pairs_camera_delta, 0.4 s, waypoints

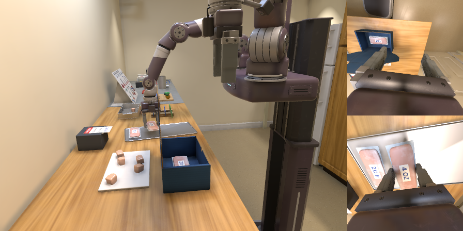R -117 47 1149, 2 96 29, 96 -10 26, 58. L 110 -92 478, 4 96 29, -3 29 -96, 94. Base. Camera 423, -4 -96 -29

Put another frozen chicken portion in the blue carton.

R: position x=+56 y=-30 z=-66 rotation rx=-0.1 ry=+4.2 rz=+1.0 grip=-4 | L: position x=+1 y=+0 z=+0 rotation rx=+0.0 ry=+0.0 rz=+0.1
